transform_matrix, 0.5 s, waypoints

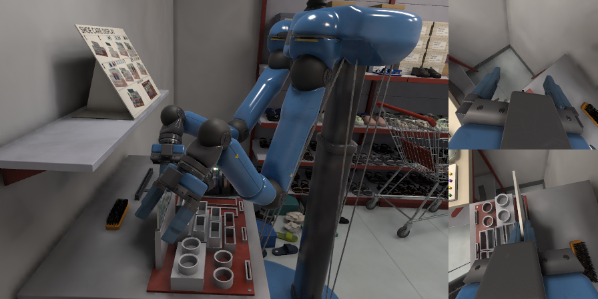R 477 327 1017, 0 66 -75, 100 0 0, 9. L 455 564 1057, 50 46 -73, 68 -73 0, 94. Base. Camera 337 1088 1421, -3 -94 -35, -100 1 5
right matrix: 0.002 1.000 -0.003 0.477 0.747 0.000 0.664 0.327 0.664 -0.003 -0.747 1.017; gripper: 0.009
left matrix: 0.537 0.679 0.500 0.455 0.499 -0.734 0.460 0.564 0.680 0.003 -0.733 1.057; gripper: 0.094
base: 0.000 0.000 0.000

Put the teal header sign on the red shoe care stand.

right matrix: 0.002 1.000 -0.003 0.477 0.747 0.000 0.664 0.327 0.664 -0.003 -0.747 0.996; gripper: 0.000
left matrix: 0.537 0.679 0.501 0.454 0.499 -0.734 0.460 0.565 0.680 0.003 -0.733 1.057
